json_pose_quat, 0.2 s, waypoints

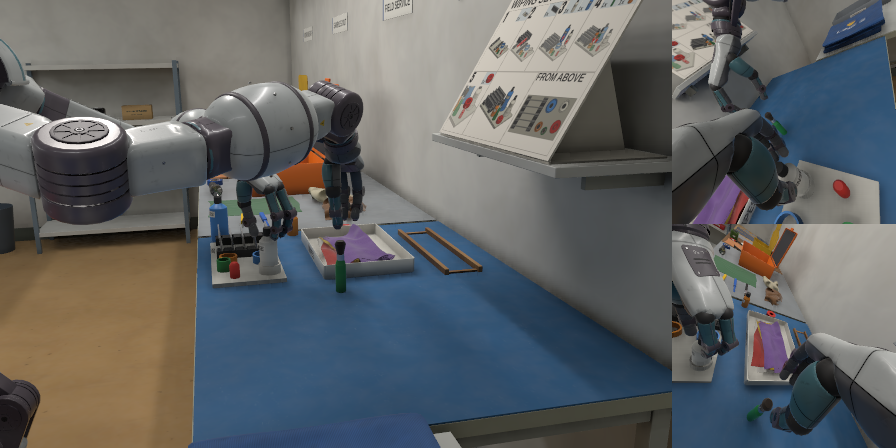R 873 -28 164, 0 1 -100, 39 92 1, 49, tips 21 23 153, 30 93 155, 6 93 154. L 710 78 111, 6 -1 -100, -79 62 -5, 44, tips 21 -26 153, 30 -90 154, 6 -90 154. Base. Camera 765 -1241 455, 7 97 -25, 100 -8 -2
{"right": {"position": [0.873, -0.028, 0.164], "rotation": [0.000, 0.197, 0.980, 0.003], "gripper": 0.049, "thumb": [0.021, 0.023, 0.153], "index": [0.030, 0.093, 0.155], "middle": [0.006, 0.093, 0.154]}, "left": {"position": [0.710, 0.078, 0.111], "rotation": [0.026, -0.438, 0.899, -0.016], "gripper": 0.044, "thumb": [0.021, -0.026, 0.153], "index": [0.030, -0.090, 0.154], "middle": [0.006, -0.090, 0.154]}, "base": [0.000, 0.000, 0.000]}

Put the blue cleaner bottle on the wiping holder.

{"right": {"index": [0.030, 0.092, 0.155]}, "left": {"position": [0.710, 0.078, 0.115], "thumb": [0.021, -0.025, 0.153], "middle": [0.006, -0.090, 0.155]}}
